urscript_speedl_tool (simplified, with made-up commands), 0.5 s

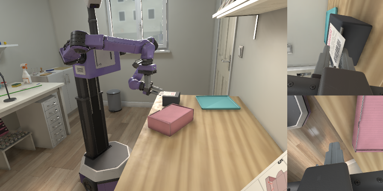R 11 283 979, 0 100 0, 83 0 -55, 0. L 101 400 1204, 92 28 -29, -26 96 9, 23. Base. Camera 1305, -2 33 94, 100 5 0

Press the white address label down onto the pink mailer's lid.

right: speedl(in_tool([0.000, 0.000, 0.000, 0.00, 0.00, 0.00]), a=5)
right: rq_move(255)
left: speedl(in_tool([0.000, 0.000, 0.000, 0.00, 0.00, 0.00]), a=5)
left: rq_move(255)
set_base([0.000, 0.000, 0.000])
